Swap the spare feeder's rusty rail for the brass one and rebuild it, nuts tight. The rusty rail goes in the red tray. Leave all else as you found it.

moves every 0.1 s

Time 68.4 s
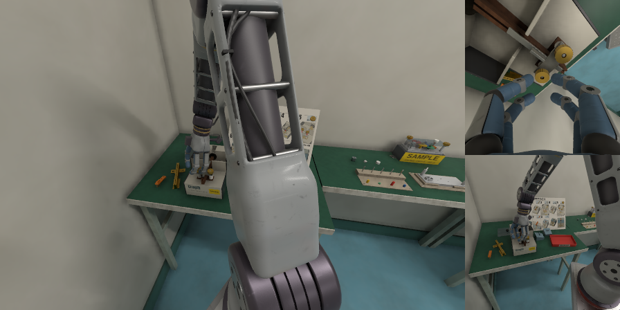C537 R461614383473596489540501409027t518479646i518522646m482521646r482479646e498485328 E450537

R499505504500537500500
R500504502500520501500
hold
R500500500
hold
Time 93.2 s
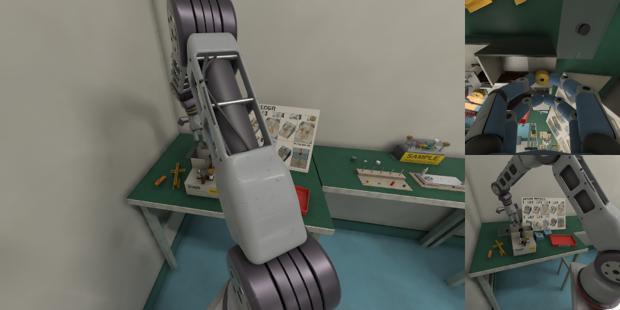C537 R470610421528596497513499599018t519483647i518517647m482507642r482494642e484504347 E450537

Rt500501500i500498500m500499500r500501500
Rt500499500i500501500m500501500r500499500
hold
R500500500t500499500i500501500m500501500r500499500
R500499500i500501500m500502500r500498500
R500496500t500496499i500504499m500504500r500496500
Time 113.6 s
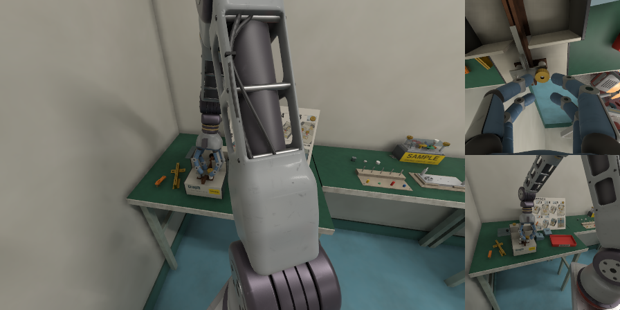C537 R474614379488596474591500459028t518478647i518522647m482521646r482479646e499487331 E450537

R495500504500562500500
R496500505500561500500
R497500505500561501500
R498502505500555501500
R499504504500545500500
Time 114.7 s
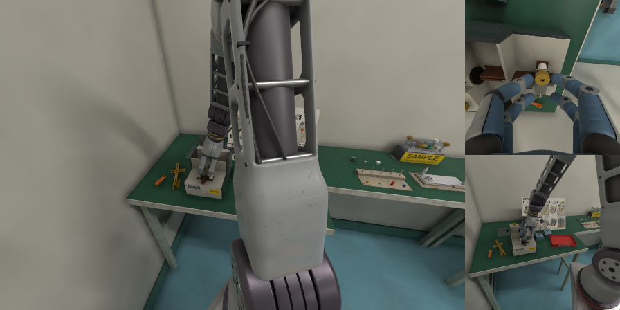C537 R472615382470595502494500400027t518478647i518522647m482521646r482479646e504482323 E450537

R500500500500496500500t500505500i500494500m500495500r500505500
R500500499500493500500t500505500m500495500r500505500
R500500498500483500500t500502499i500495498m500498499r500502499
R500500497500471500500t500506497i500489495m500493497r500507497
R501501496500456500500t500511496i500483493m500488495r500512495
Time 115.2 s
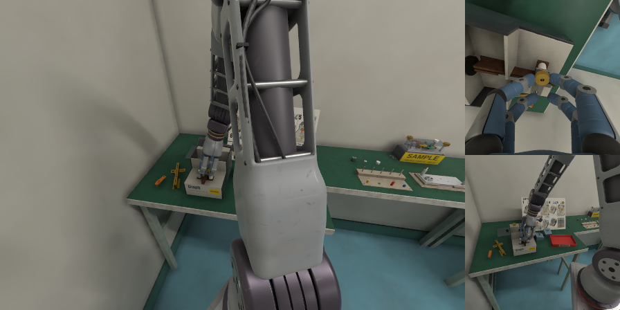C537 R472615381471596495518500402019t518482647i518518647m482515645r482485645e504483325 E450537

R502500495501444500500t500512496i500483493m500487495r500513495
R504500496501439500500i500482493
R505500496500438500500
R506500497500437500500t500512495
R506500499500437500500
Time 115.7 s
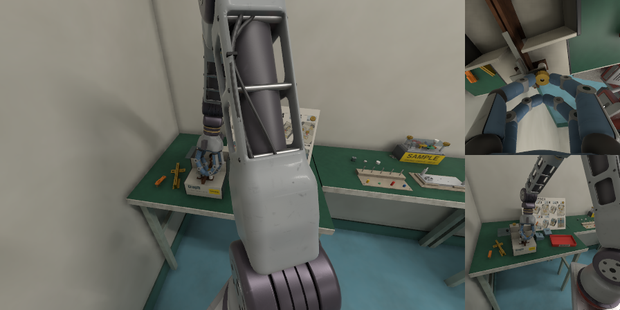C537 R475615378489596473594501467018t519483647i518517646m482506642r482494642e499488332 E450537

R506500500500437500500
R506500502500437499500
R506499503500437500500
R505500504500438500500
R504500505501438500500
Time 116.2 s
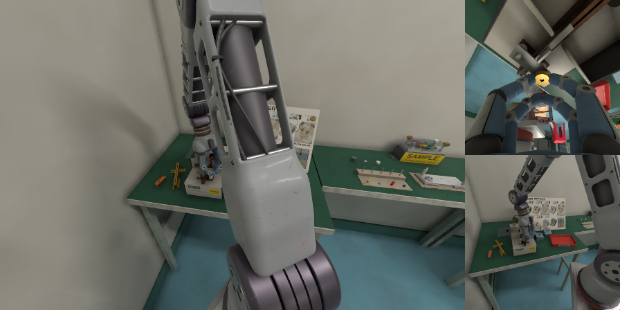C537 R479615379520596479572501570018t519483647i518517646m482506642r482494642e492489331 E450537

R503500506501438500500
R502499506500437500500
R500499507500437500500
R499500506500438500500
R498500506500438500500
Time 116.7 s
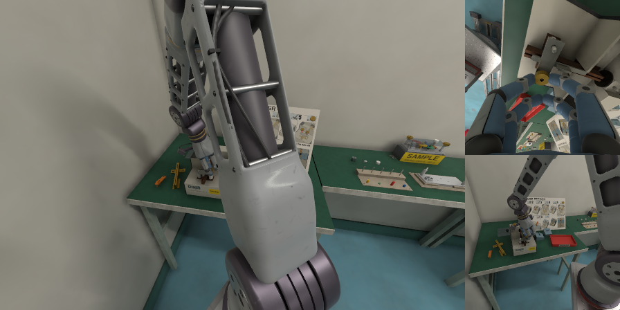C537 R480615383527596509469500595018t519483647i518516646m482506642r482494642e491484322 E450537

R497500505500438500500
R496500504501439500500
R496500503500447500500
R496500501500456500500
R496500501500461500500
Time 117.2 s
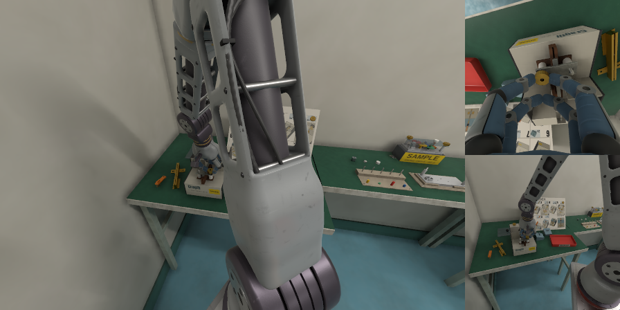C537 R477615386508596528404500527018t519483646i518517646m482506642r482494642e496480316 E450537

R497499500500466500500
R498500500500470500500
R498500500500473500500
R497500500500474500500
R497500499500475500500
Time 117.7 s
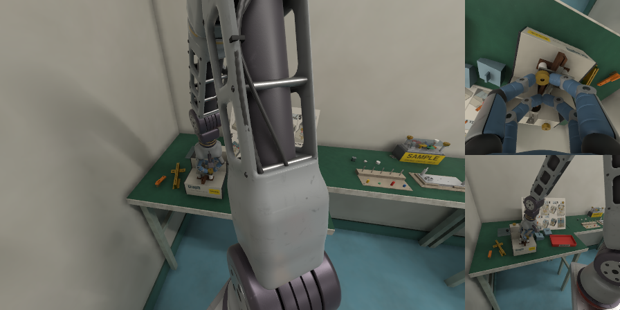C537 R475615386493596529403501475018t519483646i518517647m482506642r482494642e499479315 E450537

R498500499500474500500
R498500499500474500500
R498500499500473500500
R498500498500473500500
R497500498500472500500
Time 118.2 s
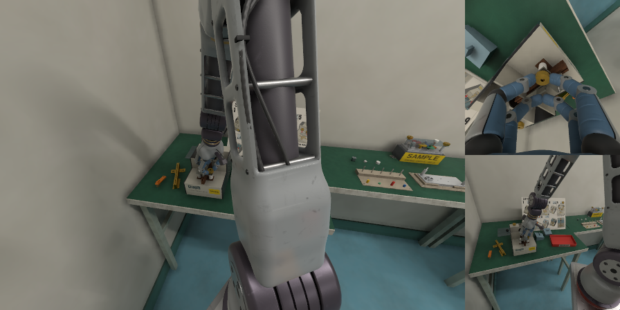C537 R474615385481595523424501435018t519484646i518517647m482506642r482494642e502479317 E450537

R497500498499469500500
R498500498499468500500
R499500498500478500500
hold
R500500500500498500500
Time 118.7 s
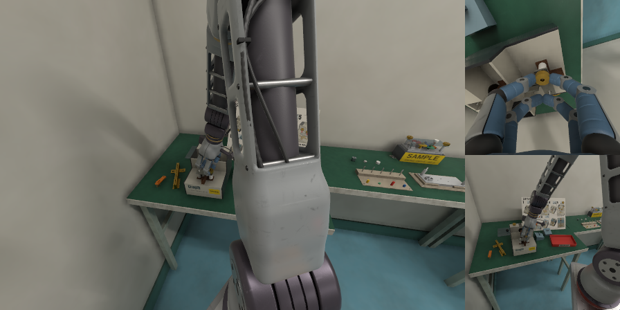C537 R473615384474596514456501410018t519484646i518517647m482506642r482494642e503480319 E450537

R500500500
hold
Rt500509497i501486496m500497499r500503499
R500499500500504500500t500503499i500495499m500499500r500501500
R500499501500509500500t500499500i500501500m500501500r500499500
